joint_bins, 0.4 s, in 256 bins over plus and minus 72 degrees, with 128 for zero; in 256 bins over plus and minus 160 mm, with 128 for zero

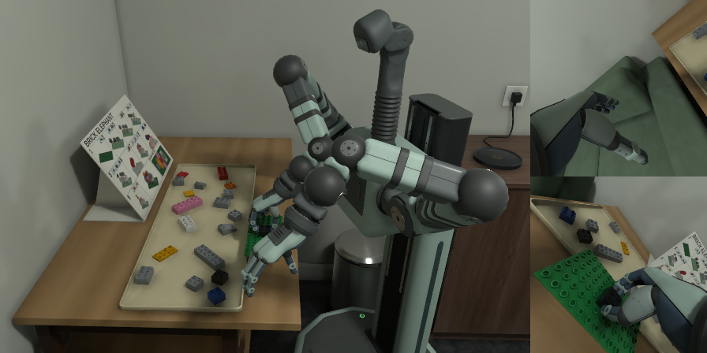R joints 145 -3 69 134 68 -6 58, 365 -32 852, 1 1 -100, 95 -30 0, 26, tips 15 19 104, 19 57 105, 6 57 105, -8 36 46. L joints 167 53 40 109 72 -13 -35, 466 338 1008, 0 -1 -100, -99 -15 0, 81, tips 13 10 103, 18 -89 104, 3 -89 105, -11 -90 102. Torso joints 572. Base. Camera 674 980 1586, -26 -84 -48, -96 29 0

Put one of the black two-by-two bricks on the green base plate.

125 115 130 123 128 129 136 34 128 128 128 128 128 128 128 128 128 128 128 128 128 128 128 128 128 128 128 255 128 128 128 128 128 128 128 128 128 128 128 128 128 128 128 128
